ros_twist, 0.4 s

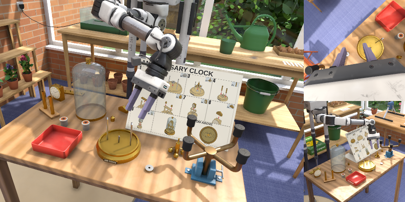R 870 108 199, 49 -28 -82, -51 -86 -1, 50. Base. Camera 1423 265 567, -85 -17 -50, -24 97 9

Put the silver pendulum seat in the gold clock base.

twist: {linear: {x: 0.060, y: 0.114, z: -0.191}, angular: {x: -0.14, y: -0.26, z: 0.57}}
gripper: {position: 0.050}
cmd_vel: {linear: {x: 0.000, y: 0.000}, angular: {z: 0.000}}
